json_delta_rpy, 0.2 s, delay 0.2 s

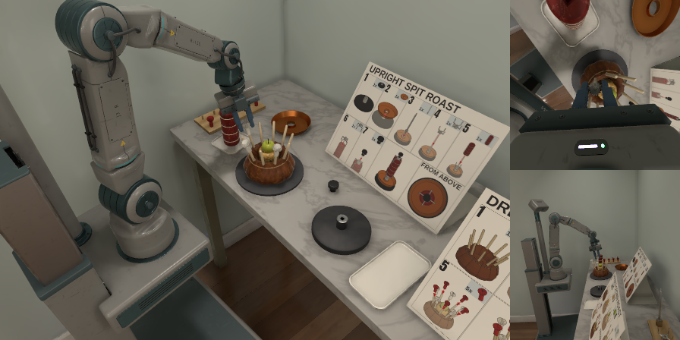R 446 13 150, 14 -11 -98, 90 -41 18, 24. Base. Camera -141 -687 786, 49 56 -67, 71 -70 -7

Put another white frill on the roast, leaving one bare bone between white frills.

{"arm": {"grip": 0.35}}
